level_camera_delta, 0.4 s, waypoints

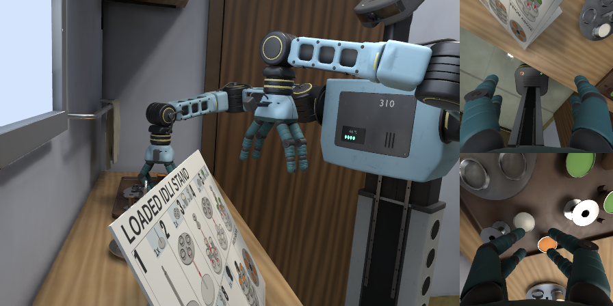R -192 311 1114, 1 100 0, 100 -1 -7, 34, tips 19 -25 131, 19 25 131, -19 25 130, -19 -25 131. L 98 140 779, 0 100 0, -67 0 74, 112, tips 19 66 131, 19 -66 131, -19 -66 131, -19 66 131. Base. Camera 386, 1 17 99, 100 -7 0

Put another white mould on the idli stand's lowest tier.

R473507667500478501500t500500500i500500500m500500500r500499500 L500500500 B500500500
